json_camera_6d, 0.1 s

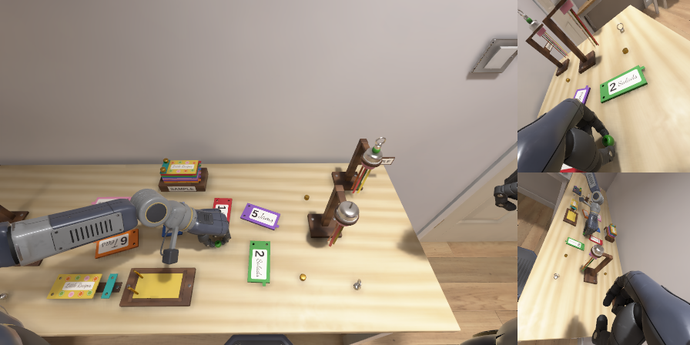R 447 69 417, 0 65 76, -91 -32 27, 6, tips 18 32 106, 18 62 108, 7 43 74, -10 40 66, -21 39 60. L -114 196 670, 0 65 76, -97 20 -17, 6, tips 15 -32 124, 15 -61 125, 7 -44 66, -10 -40 58, -21 -40 53. Base. Head 0 49. Camera 657, 0 -65 -76
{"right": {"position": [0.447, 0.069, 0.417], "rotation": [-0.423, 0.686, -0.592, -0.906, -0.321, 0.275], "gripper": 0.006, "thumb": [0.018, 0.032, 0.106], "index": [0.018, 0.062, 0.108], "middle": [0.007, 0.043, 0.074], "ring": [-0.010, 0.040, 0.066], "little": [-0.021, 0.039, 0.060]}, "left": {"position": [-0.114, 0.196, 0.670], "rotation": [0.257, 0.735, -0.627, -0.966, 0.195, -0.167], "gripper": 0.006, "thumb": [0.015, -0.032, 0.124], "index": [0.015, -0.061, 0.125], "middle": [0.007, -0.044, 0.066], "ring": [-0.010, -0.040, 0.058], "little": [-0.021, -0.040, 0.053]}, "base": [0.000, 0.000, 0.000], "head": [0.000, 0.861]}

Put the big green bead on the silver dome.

{"right": {"position": [0.447, 0.069, 0.416], "rotation": [-0.423, 0.687, -0.591, -0.906, -0.321, 0.275], "gripper": 0.006, "thumb": [0.018, 0.032, 0.106], "index": [0.018, 0.062, 0.108], "middle": [0.007, 0.043, 0.074], "ring": [-0.010, 0.040, 0.066], "little": [-0.021, 0.039, 0.060]}, "left": {"position": [-0.112, 0.176, 0.647], "rotation": [0.257, 0.735, -0.627, -0.966, 0.195, -0.167], "gripper": 0.000, "thumb": [0.016, -0.040, 0.122], "index": [0.016, -0.053, 0.123], "middle": [0.007, -0.044, 0.064], "ring": [-0.010, -0.040, 0.058], "little": [-0.021, -0.041, 0.052]}, "base": [0.000, 0.000, 0.000], "head": [0.001, 0.862]}
